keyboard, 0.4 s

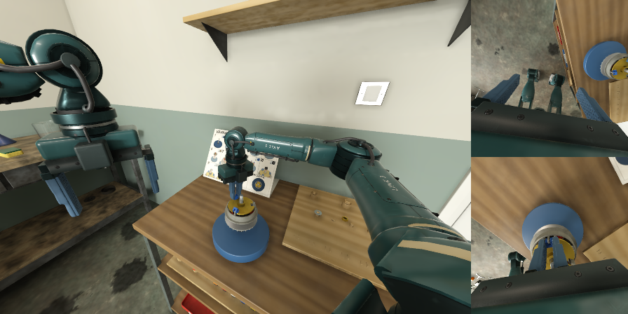R 0 356 451, -2 100 0, 86 1 51, 13. L -214 185 231, 0 100 0, 87 0 50, 110. Base. Head -30 25. Camera 517, 0 42 91, 100 0 0

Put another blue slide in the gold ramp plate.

R> f1 z15
